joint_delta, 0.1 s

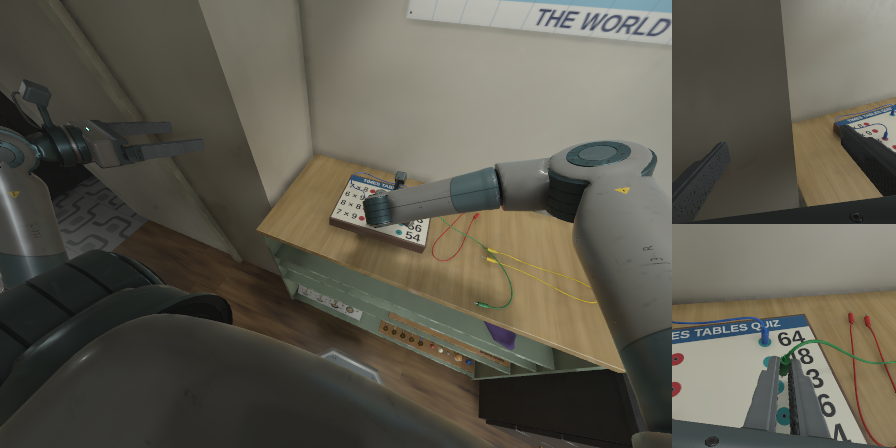R joints 89 1 -121 100 -142 92 -48, 672 15 914, 76 -24 -60, -31 -95 -1, 11. L joints -19 44 70 130 -90 79 -10, 418 563 1173, 91 -22 -36, -22 -97 4, 128. Torso joints 755. Base. Camera 122 35 1471, 55 24 -80, 40 -92 0

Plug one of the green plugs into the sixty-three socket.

R484490488478490491498489 L500500500501500500500500 B500500500
